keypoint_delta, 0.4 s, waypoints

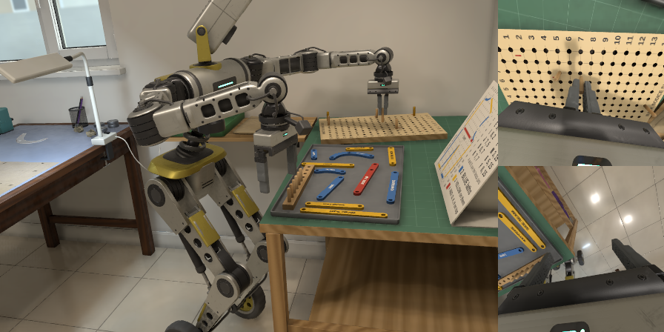R 34 401 1004, 0 100 0, -57 0 -82, 110. L 473 467 1765, 0 100 0, -95 0 31, 9. Base. Camera 564, -3 34 94, 100 9 0

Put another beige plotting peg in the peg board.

R500499500 L501518502510500497494500503 B500500500
